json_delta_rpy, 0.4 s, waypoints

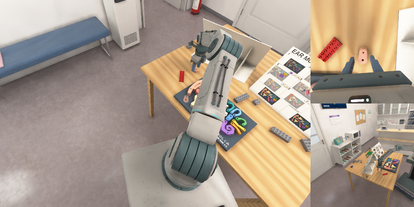R 643 -346 33, -1 0 -100, 47 -88 0, 48. Base. Head -16 58. Camera -10 131 787, 51 -15 -85, -28 -96 0

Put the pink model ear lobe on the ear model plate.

{"arm": {"position": {"x": 0.1, "y": -0.1, "z": -12.8}, "rotation": {"roll": -0.1, "pitch": -0.2, "yaw": -0.6}, "grip": 0.18}}
